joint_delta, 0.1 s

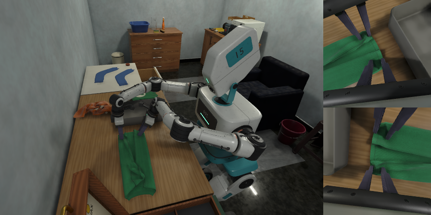R joints 94 26 -91 63 93 -92 -143, 588 -192 797, 1 1 -100, 0 100 1, 27. L joints 104 -16 -102 77 80 -71 79, 468 -192 800, 43 -14 -89, -30 -95 0, 28. Torso joints 196. Base. Camera 566 648 1592, -22 -78 -58, -97 25 2

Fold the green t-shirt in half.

R497493497499497502504493 L497504498502501500496493 B500500500
